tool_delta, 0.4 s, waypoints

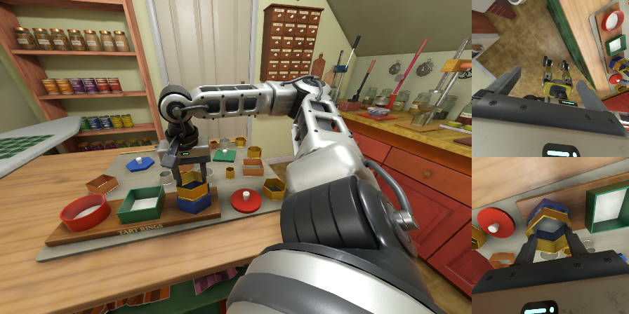R -121 268 345, -3 99 14, -98 0 -21, 55. L -367 -70 -70, 0 100 0, 51 0 86, 110. Base. Head -59 30. Camera 386, 0 49 87, 100 0 0

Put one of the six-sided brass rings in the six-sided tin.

R505499534499501500501 L500500500 E500500
